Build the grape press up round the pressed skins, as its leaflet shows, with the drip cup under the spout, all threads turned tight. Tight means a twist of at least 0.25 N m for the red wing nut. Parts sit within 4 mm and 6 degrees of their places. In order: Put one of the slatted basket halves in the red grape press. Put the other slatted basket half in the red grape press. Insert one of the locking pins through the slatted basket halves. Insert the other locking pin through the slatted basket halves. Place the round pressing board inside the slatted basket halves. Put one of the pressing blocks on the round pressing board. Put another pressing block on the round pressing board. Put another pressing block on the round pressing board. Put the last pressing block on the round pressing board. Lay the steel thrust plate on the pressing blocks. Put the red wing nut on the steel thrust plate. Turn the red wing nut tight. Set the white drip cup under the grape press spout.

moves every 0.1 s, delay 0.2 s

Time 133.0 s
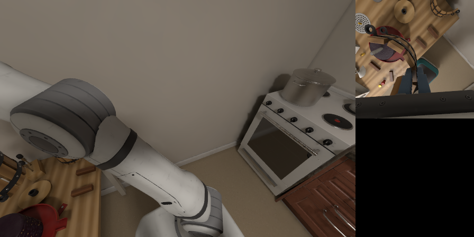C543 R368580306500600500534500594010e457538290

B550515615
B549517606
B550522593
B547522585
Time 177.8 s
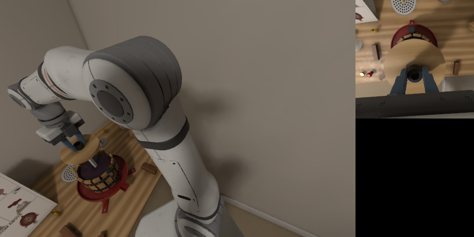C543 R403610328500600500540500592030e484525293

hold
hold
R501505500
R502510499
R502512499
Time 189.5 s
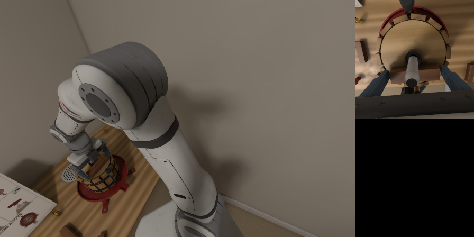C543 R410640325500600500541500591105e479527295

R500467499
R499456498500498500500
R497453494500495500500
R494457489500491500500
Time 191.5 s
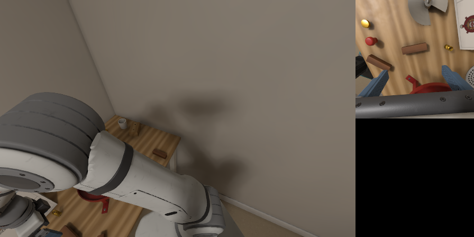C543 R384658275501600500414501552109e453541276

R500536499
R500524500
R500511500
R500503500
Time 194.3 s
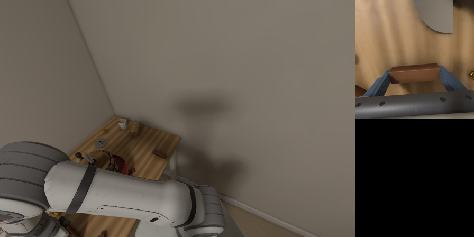C543 R383691272500600500412500547094e437556275

hold
R500491500
R500480501
R501464502500501500500
R501452505500504500500
R502444512500509500500
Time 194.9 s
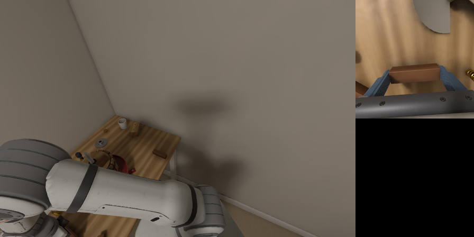C543 R383685272500600500412500547094e441551275

R504441519500514499500
R506441526500518499500
R506444531500522500500
R507447535500525500500
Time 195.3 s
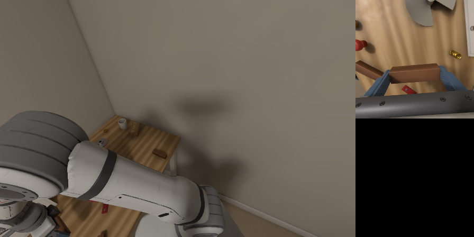C543 R384661278500600499420500560094e455538280

R508449538501528500500
R509451541501530499500
R509453543500531499500
R508454544500532500500
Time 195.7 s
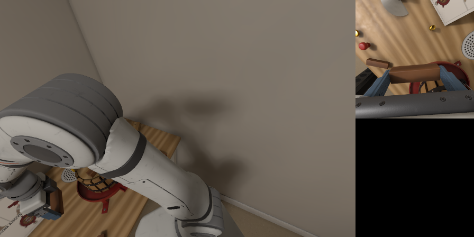C543 R388638294499600500450500586094e469530286

R508456545500532500500
R509462545500532500500
R509471543501531500500
R508485535501526499500
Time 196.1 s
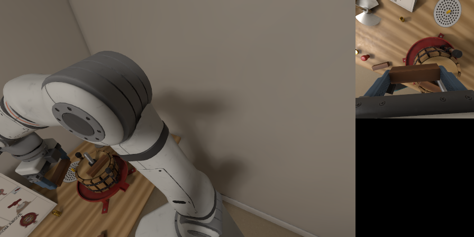C543 R391618314499600499496501600094e476527291

R506499527500520500500
R503513520500515500500
R503525516500511500500
R502537510501507500500
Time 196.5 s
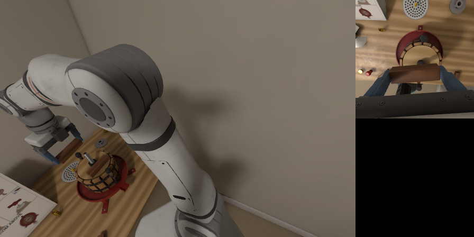C543 R394613327499600499529501596094e478527294

R501542505
R501536501500501500500
R500525500
R501512499
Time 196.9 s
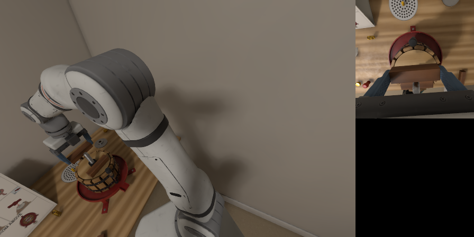C543 R395629332500600500540500592094e472531298

R500503499
hold
hold
R501507500
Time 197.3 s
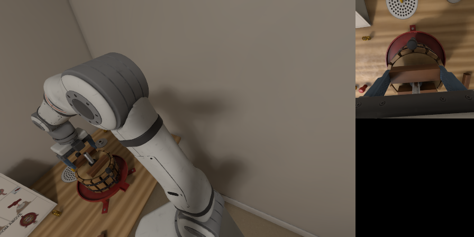C543 R395634332499600500541500591094e471531299

R502513499
R502515499
R501512499
R501507500
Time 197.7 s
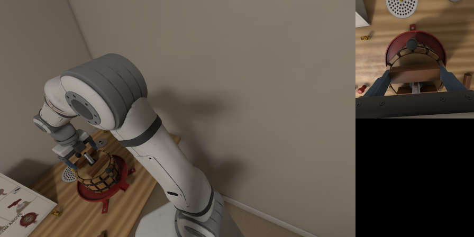C543 R396638331500600500541500591094e469532299

hold
R500500500
hold
R500500500500500500511
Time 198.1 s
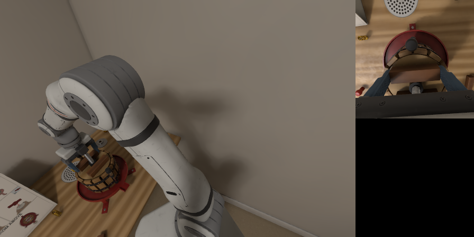C543 R396640331500600500541500591094e468533300

hold
hold
hold
hold
hold
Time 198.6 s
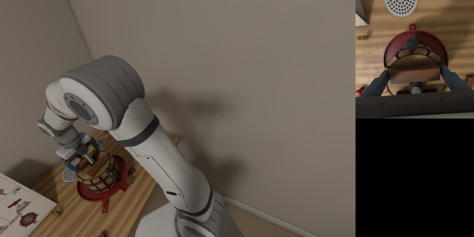C543 R396640331500600500541500591105e468533300

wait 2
R500490500
R500478499
R500463498
R501452497500499500500
R503450492500497500500
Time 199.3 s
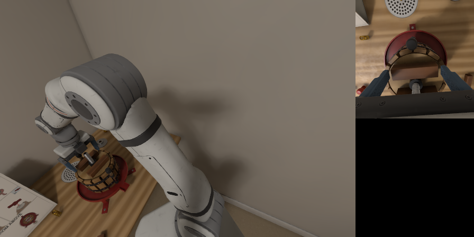C543 R396634331500600500541500591105e472530298

R505456485500495500500
R507468478500493500500
R510480472500492500500
R513494464500489500500
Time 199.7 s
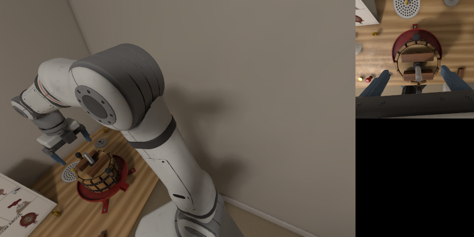C543 R398614326499600500535500594105e481526293

R516506456500486499503
R518518449500484499500
R519527446500483500500
R520532445499483500500
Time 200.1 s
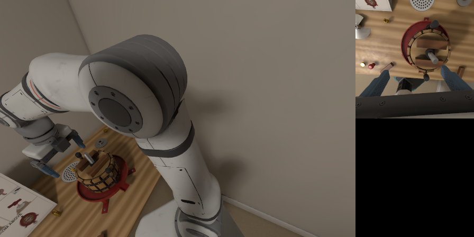C543 R404613310500600500518500598108e489522286

R520535446499483500500
R519539449500484500500
R517542451500485500500
R515547455499486499500
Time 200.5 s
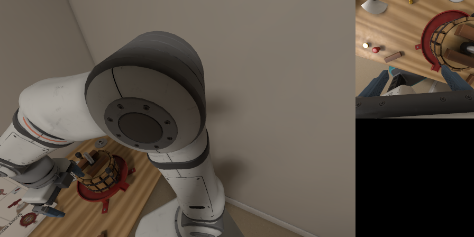C543 R412628286499600500492500600108e492521280

R514552461499487499500
R512557469499490500500
R509560476499492501500
R505560485499495500500
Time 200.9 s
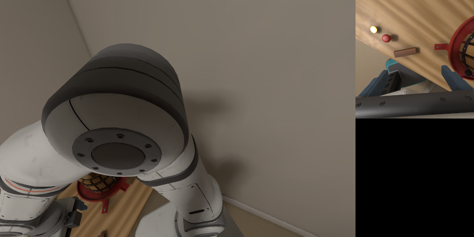C543 R419649267500600501472500596108e481525274

R502555492
R501542498
R501527500500500501500
R500513500
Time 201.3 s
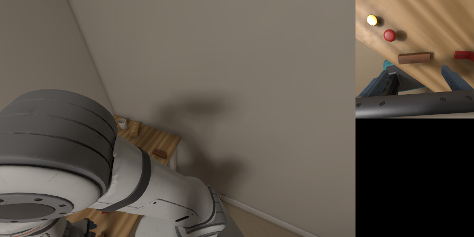C543 R421674262501600500466500594108e463534269

hold
hold
hold
hold
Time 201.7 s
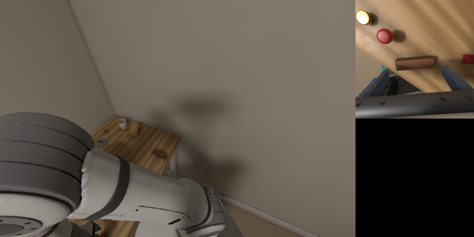C543 R421679262500600500466500594108e460536269

R499507500
R498514499
R498519499
R499521500
R500520500
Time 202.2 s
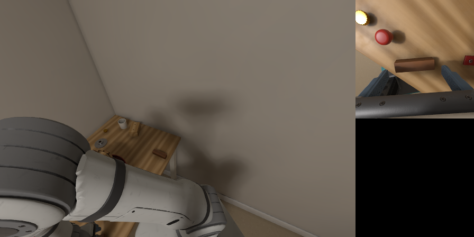C543 R420683261500600500466500594108e455539268

R500516500
R500509500
R500503500
hold
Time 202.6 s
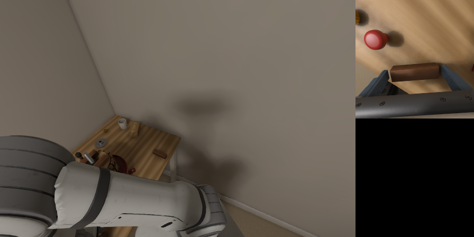C543 R420691261500600500466500594108e450544267

hold
R500499500500500500460
R500500500500500500460
R500500500500500500460
R500500500500500500460
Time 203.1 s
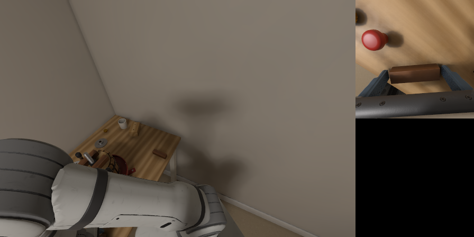C543 R420691261500600500466500594108e450544267

R500499500500500500460
R500499500500500500490
R500500500500500500490
R500500500500500500490
hold
